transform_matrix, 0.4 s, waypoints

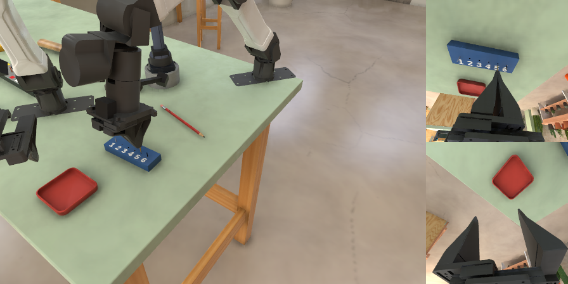R 397 -297 128, 7 2 -100, -4 100 1, 75. L 321 -101 50, 19 -21 -96, 75 67 0, 0. Camera 792 -89 451, -71 22 -67, 29 96 1
right matrix: -0.997 -0.042 0.066 0.397 -0.041 0.999 0.017 -0.297 -0.067 0.014 -0.998 0.128; gripper: 0.075
left matrix: -0.639 0.746 0.188 0.321 0.717 0.666 -0.205 -0.101 -0.278 0.003 -0.960 0.050; gripper: 0.000

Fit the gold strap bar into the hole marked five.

left matrix: -0.639 0.746 0.186 0.321 0.718 0.666 -0.203 -0.101 -0.275 0.004 -0.961 0.046
